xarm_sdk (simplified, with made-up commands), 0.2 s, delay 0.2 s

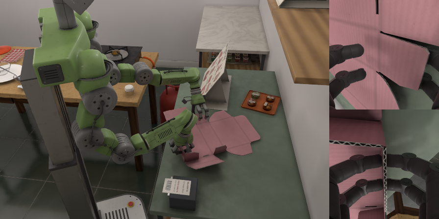R 425 -80 44, -2 26 -97, -100 -1 2, 0, tips 18 -7 130, 18 6 131, -18 7 130, -18 -8 130. L 614 109 40, 0 -54 -84, 0 84 -54, 48, tips 18 32 131, 18 -32 131, -18 -32 131, -18 32 131. Base. Camera 80 -1069 1098, 21 77 -61, 96 -29 -4
right.set_servo_cartesian([424.7, -80.2, 44.1, 178.8, 15.1, -89.5])
right.set_gripper_position(0)
right.move_thumb(18.5, -7.4, 129.9)
right.move_index(18.4, 6.4, 130.7)
right.move_middle(-18.4, 6.6, 130.4)
right.move_ring(-18.4, -7.7, 130.0)
left.set_servo_cartesian([614.1, 109.3, 40.2, -147.0, 0.0, -179.8])
left.set_gripper_position(325)
left.move_thumb(18.1, 32.1, 130.9)
left.move_index(18.4, -32.1, 130.8)
left.move_middle(-18.4, -31.9, 130.8)
left.move_ring(-18.4, 31.8, 130.7)
base.move(0.0, 0.0, 0.0)

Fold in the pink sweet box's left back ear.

right.set_servo_cartesian([424.5, -75.7, 38.1, 178.6, 9.4, -89.8])
right.set_gripper_position(3)
right.move_thumb(18.4, 6.5, 119.5)
right.move_index(18.4, -16.7, 114.1)
right.move_middle(-18.4, -15.8, 112.8)
right.move_ring(-18.4, 17.3, 108.1)
left.set_servo_cartesian([613.7, 63.7, 63.0, -150.2, 0.1, -179.7])
left.set_gripper_position(322)
left.move_thumb(18.1, 31.4, 131.0)
left.move_index(18.4, -31.8, 130.8)
left.move_middle(-18.4, -32.5, 130.6)
left.move_ring(-18.4, 31.8, 131.3)
base.move(-0.1, -0.2, 0.0)
